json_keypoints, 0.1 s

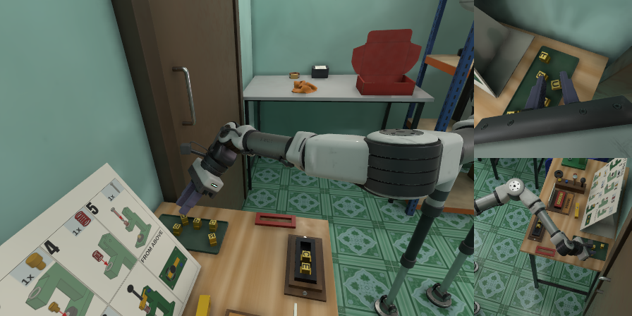R 925 -171 64, 70 15 -70, 21 -98 0, 26. Base. Camera 863 359 491, -14 -85 -50, -98 20 -6
{"arm": {"points": [841.6, -188.9, 147.7, 920.5, -148.5, 63.6, 930.0, -193.5, 63.4]}, "base": [0.0, 0.0, 0.000]}

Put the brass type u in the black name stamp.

{"arm": {"points": [842.2, -187.8, 136.2, 921.4, -147.7, 52.3, 931.2, -192.6, 52.7]}, "base": [-0.2, 0.2, 0.000]}
